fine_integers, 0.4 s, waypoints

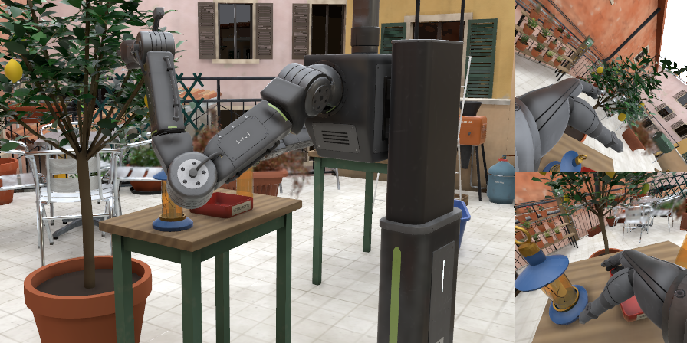R 524 44 130, 26 72 -64, 94 -34 0, 81, tips 13 -10 103, 18 89 104, 3 90 105, -11 90 102, -24 88 86. L 461 316 488, 48 -88 -3, -88 -48 4, 81, tips 13 11 103, 20 -89 104, 6 -89 105, -8 -34 56, -18 -33 50. Base. Camera -669 1188 448, 65 -74 -18, -75 -66 0
52407,4422,12979,-20261,-14211,-9491,8060,1257,-1039,10328,1771,8903,10426,334,8967,10526,-1052,8997,10215,-2363,8790,8573,46066,31585,48837,16092,-9133,15209,8060,1268,1062,10321,1968,-8893,10429,550,-8945,10526,-828,-3385,5593,-1777,-3285,5040,0,0,0

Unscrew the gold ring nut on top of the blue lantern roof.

52573,4581,13334,-20258,-14213,-9489,6390,1258,285,10636,1768,8116,10673,335,8437,10573,-1052,8647,10216,-2363,8590,8673,46992,30294,47352,15908,-11009,14666,5990,1276,-293,10433,1962,-7168,10561,548,-7528,10526,-830,-3392,5572,-1751,-3323,5075,-36,-16,0
